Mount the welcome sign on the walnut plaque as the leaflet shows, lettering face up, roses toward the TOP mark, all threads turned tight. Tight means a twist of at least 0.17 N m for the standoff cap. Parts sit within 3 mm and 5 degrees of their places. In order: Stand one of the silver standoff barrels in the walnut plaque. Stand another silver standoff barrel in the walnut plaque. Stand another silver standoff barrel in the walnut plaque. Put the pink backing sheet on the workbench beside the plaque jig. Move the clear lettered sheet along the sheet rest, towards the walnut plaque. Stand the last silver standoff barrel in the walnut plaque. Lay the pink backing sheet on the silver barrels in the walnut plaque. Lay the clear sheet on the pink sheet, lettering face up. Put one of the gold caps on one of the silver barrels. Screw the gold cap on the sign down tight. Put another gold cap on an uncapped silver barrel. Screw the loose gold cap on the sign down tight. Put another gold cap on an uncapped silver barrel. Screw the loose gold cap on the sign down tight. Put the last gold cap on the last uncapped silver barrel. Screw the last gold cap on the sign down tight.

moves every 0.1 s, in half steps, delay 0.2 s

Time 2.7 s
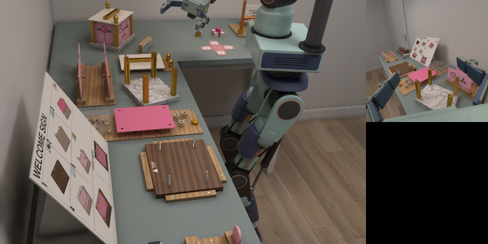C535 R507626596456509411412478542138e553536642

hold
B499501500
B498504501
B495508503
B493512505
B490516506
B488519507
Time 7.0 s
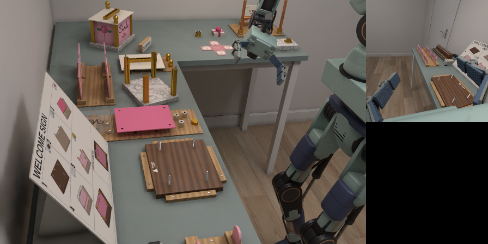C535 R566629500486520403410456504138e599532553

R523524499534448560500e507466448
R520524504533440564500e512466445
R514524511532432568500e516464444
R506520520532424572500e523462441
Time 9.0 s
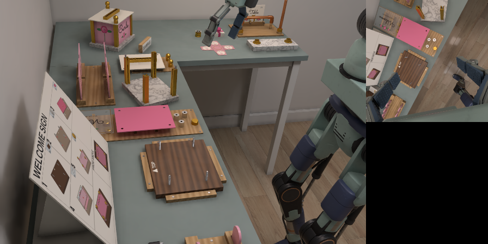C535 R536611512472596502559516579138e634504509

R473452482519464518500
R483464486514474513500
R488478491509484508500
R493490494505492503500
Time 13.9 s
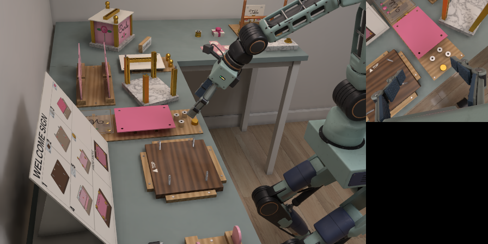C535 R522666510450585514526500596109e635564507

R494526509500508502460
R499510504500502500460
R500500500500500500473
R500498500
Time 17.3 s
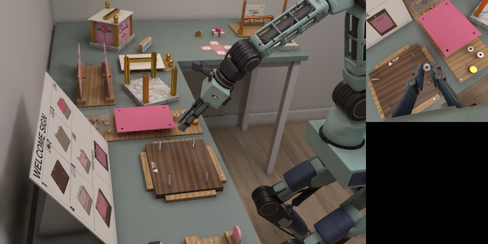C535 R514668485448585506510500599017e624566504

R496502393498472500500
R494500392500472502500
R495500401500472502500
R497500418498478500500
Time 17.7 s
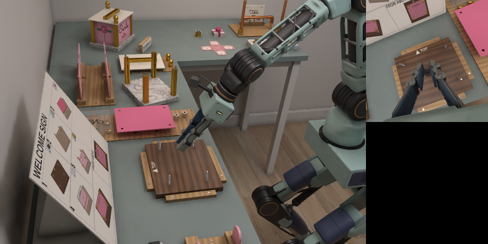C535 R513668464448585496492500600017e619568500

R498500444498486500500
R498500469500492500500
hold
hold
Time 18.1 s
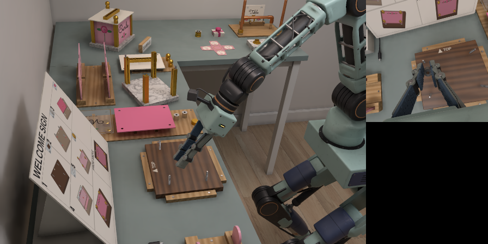C535 R512668446449585487476500597017e614570497

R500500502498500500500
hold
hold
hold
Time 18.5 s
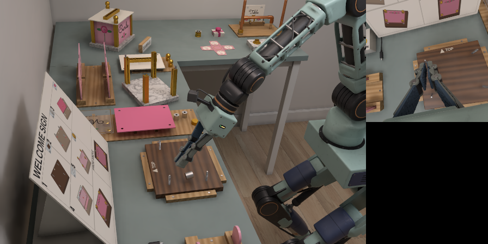C535 R512668445449585486475500597005e614570497

hold
R500500500500500500540
R500500500500500500540
R500500500500500500540
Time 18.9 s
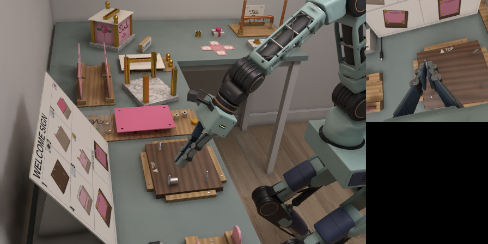C535 R512668445449585486475500597005e614570497

R500500500500500500531
hold
hold
hold
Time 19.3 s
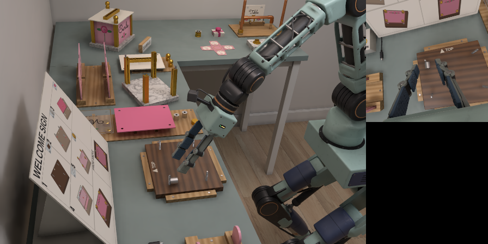C535 R512668445449585486475500597049e614570497

hold
R502498500488516499485
R504498501476534499500
R506496499464550496500
R506494499456564497500
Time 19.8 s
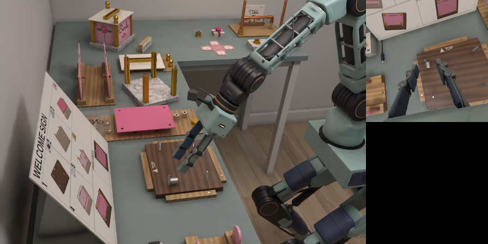C535 R512668445449585486479504598046e614570497

R508494500447574497500
R508494500442580496500
R508494500440582495500
R508494500440584495500
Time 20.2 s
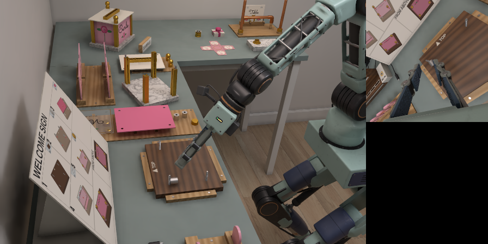C535 R513667445443580483531540586034e619569495

R510498500438582493500
R510504500432580492500
R510512500430576493500
R510516500432570494500
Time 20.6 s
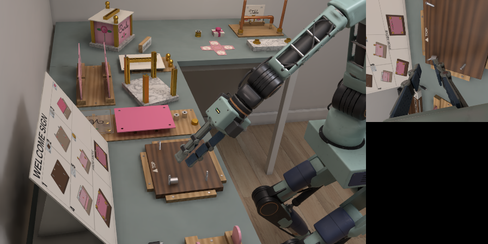C535 R515666446436575484570565527034e626567491

R510518500432568494500
R510516500431568496500
R511514498431568496500
R508514500428570495500
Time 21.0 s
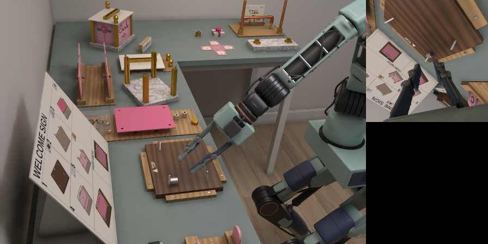C535 R518670445431570481569557456034e631568483

R507516504433566496500
R508514502444556496500
R506510499458542497500
R503508503470530498500
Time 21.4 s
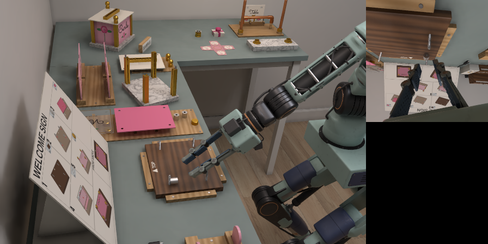C535 R520673446424563484536520409034e639572469

R502506500484516499500
R500502500494506499500
hold
hold
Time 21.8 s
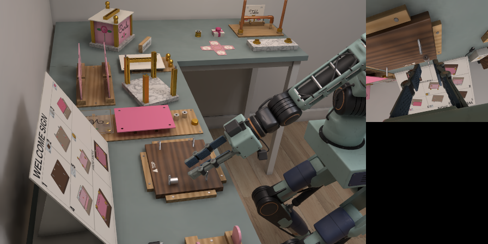C535 R520675446422561487517500401034e641575464

R488512497
R474522497
R468526495
R471524494
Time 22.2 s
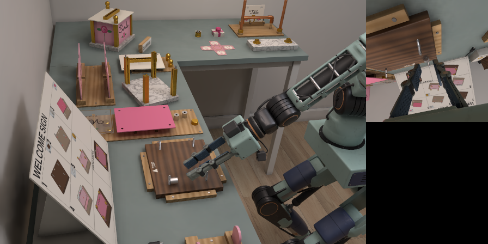C535 R520675445422561486517500401034e640575464

R471524494
R474522497
R484512497
hold
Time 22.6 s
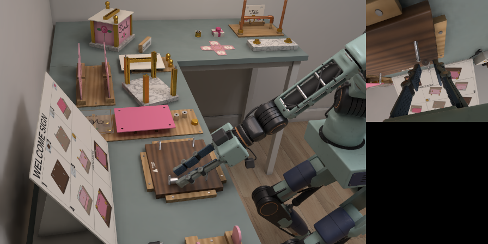C535 R513681444422561487517500401034e632579460

hold
R502498500500500500474
hold
R500500500
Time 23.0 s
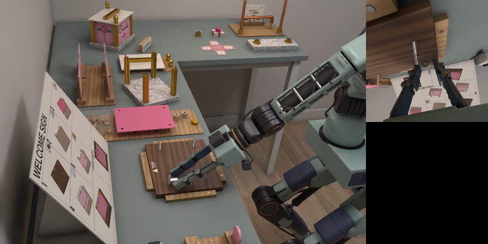C535 R511683444422561487517500401034e629580459

hold
hold
hold
hold
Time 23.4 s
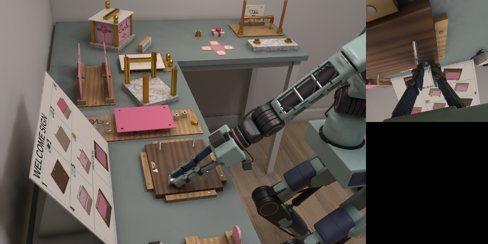C535 R511682444422561487517500401018e629580459

hold
R502470500
R504440501500498500500
R508424502508492500500
R506428501518484502500
R506450501536470504500
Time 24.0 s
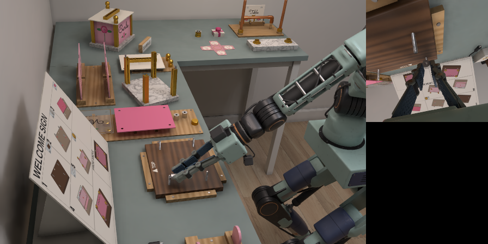C535 R511676444422562486518500402018e632577463

R503478503552456505500
R500490502566442508500
R502494502574434508500
R503494503578430509500
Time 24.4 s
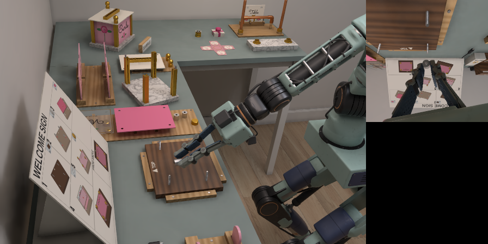C535 R513665444424564485539525411018e636571472

R503496503576430508500
R502498502576428508500
R502500502574426508500
R503500503574422508500
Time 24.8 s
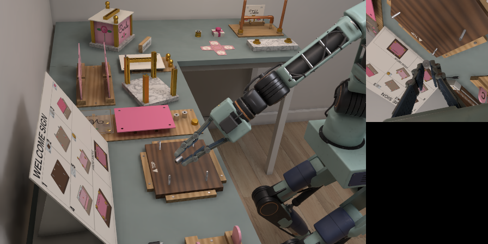C535 R513664445428568485568565468018e633569481

R503500503572422507500
R504506501570422507500
R504512501570420509500
R504514501570416509500
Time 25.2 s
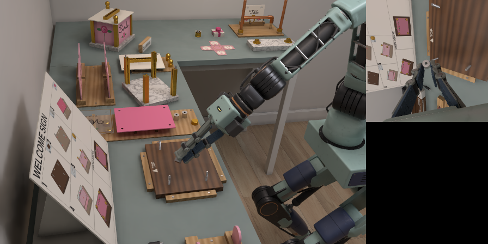C535 R514664446433572484560566545018e627567490

R504516501566420508500
R502516502558428508500
R502516500550438507500
R502510500538454506500
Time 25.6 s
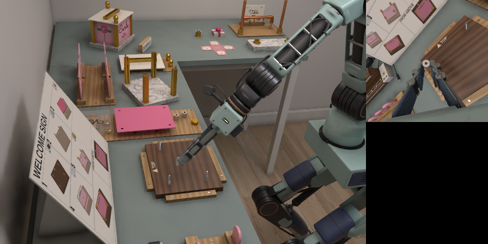C535 R514666446438577484513531594018e623568495

R502506500526468503500
R502502502512484501500
R500502500
hold
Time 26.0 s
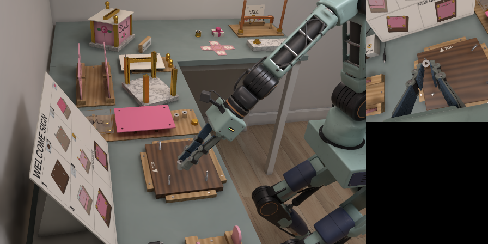C535 R515669446440579484477502597018e620568496

hold
R483506494e489506485
R466514487e472514478
R465518482502500500500e467516483
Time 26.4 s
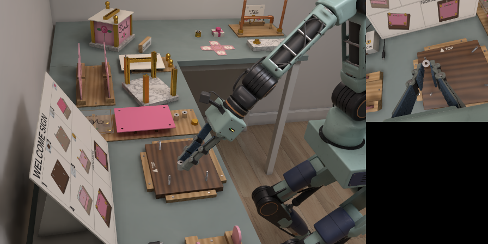C535 R515669446441579484475501597018e620568497

R472514488e472514488
R485512493e484508490
R495514497e493504492
R500514500e495502493
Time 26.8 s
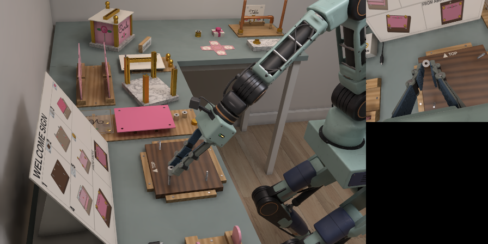C535 R508672443441579485475500597018e613571493

R500516502500500500500e495502495
Re495504497
R502516502
hold
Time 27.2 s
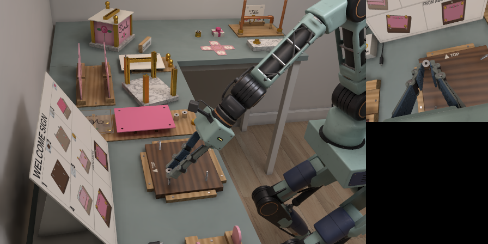C535 R507674443439578484474500597018e612572491

R502514502501500496500
hold
hold
R503504505
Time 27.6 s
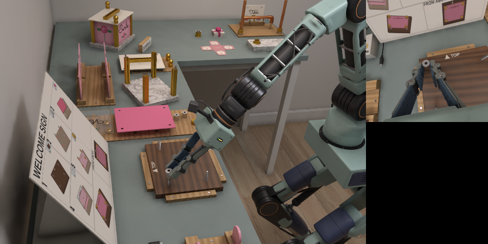C535 R507674442439578484474500597018e612572491

R505498505
R505502505
R502508502
R500510500
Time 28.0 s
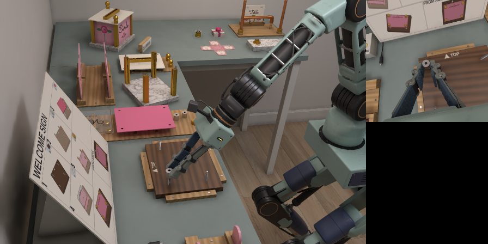C535 R508674443440579484474500597018e613572492

hold
hold
R500516500
R500532500
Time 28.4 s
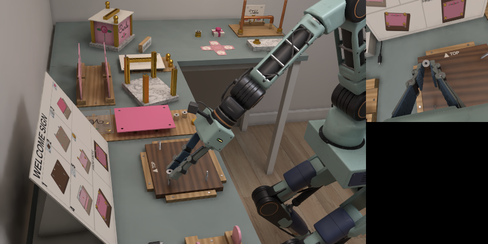C535 R508675443441579484474500597018e612572492

R500536500
R502526500
R502516500
R500506500
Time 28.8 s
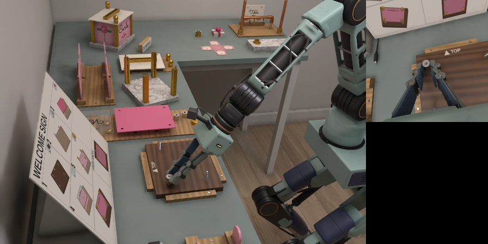C535 R508680443441579484474500597018e611573489

hold
hold
hold
R500502500500500500514
hold
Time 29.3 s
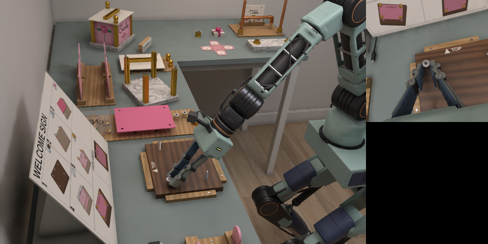C535 R508682443440579484474500597018e610574488

hold
hold
R500494500
R500468502
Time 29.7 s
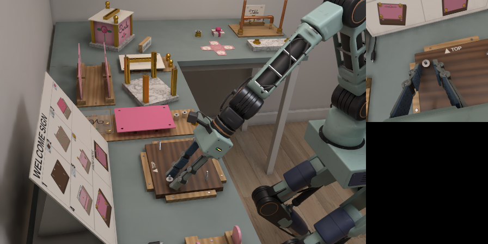C535 R508682443440579484474500597032e610574488

R501444513500502500500
R508446547500508498500
R513464581501512496500
R517484600499514496500
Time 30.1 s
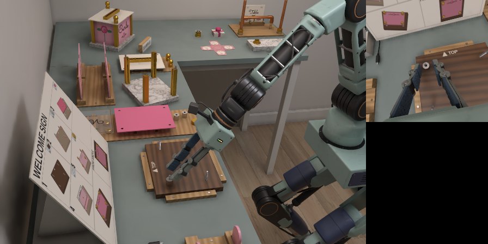C535 R508674446440579485476500597032e612572492

R521496605499516496500
R520500609501518494500
R518500606501516494500
R520500607501516494500
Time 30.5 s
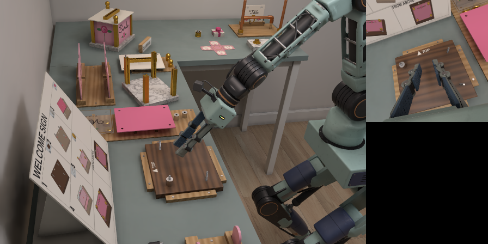C535 R512671467441581491487501599032e620568501

R521500605501516494500
R520502607501518494500
R520504609501518496500
R520508609501516496500
